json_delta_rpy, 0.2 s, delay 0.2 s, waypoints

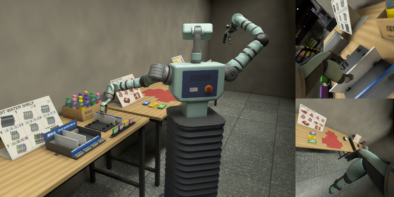R 382 -410 611, 0 0 -100, 100 0 0, 81, tips 13 -10 103, 18 89 104, 3 90 105. L 378 578 88, 0 0 -100, 77 -64 0, 25, tips 13 -20 105, 18 -58 105, 3 -58 105. Base. Camera -1418 581 759, 94 -18 -30, -19 -98 0

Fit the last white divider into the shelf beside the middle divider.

{"right": {"position": {"x": -0.2, "y": 0.6, "z": 0.1}, "rotation": {"roll": 0.0, "pitch": 0.2, "yaw": -0.1}, "thumb": {"thumb_x": 0.0, "thumb_y": 0.1, "thumb_z": 0.0}}, "left": {"position": {"x": 0.0, "y": 0.0, "z": -34.0}, "rotation": {"roll": 0.2, "pitch": -0.1, "yaw": -0.1}, "grip": 0.11, "thumb": {"thumb_x": 0.0, "thumb_y": -10.2, "thumb_z": 0.1}, "index": {"index_x": 0.0, "index_y": 8.3, "index_z": 0.1}, "middle": {"middle_x": 0.0, "middle_y": 9.3, "middle_z": 0.1}}, "base": {"forward": 0.0, "left": -0.5, "turn_left": -0.1}}
